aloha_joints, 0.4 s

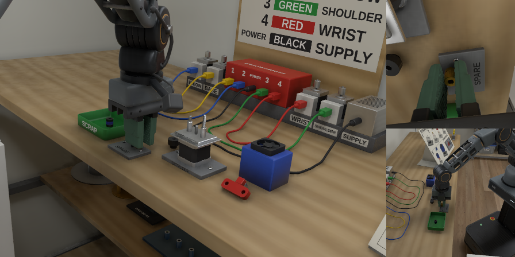R joints 3 43 81 0 55 121, 600 -30 906, 1 1 -100, -82 57 -1, 13. Torso joints 486. Camera -60 -227 1193, 92 15 -36, 18 -98 7
[0.057, 0.753, 1.414, 0.009, 0.962, 2.118, 0.14, 0.486]

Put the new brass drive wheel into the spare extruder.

[0.059, 0.735, 1.408, 0.009, 0.987, 2.116, 0.00, 0.486]
